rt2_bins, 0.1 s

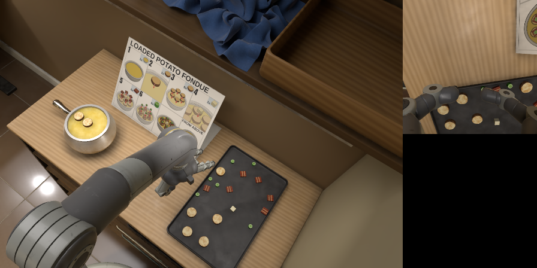R 531 168 908, 5 1 -100, 99 9 5, 32, tips 0 -29 158, 30 125 157, 0 27 160, -30 124 157. Base. Camera 285 -141 1923, 36 35 -87, 79 -61 8

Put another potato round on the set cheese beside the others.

0 134 108 123 128 128 123 201 128 128 128 128 128 128 128 128 128 128 128 128 128 128 128
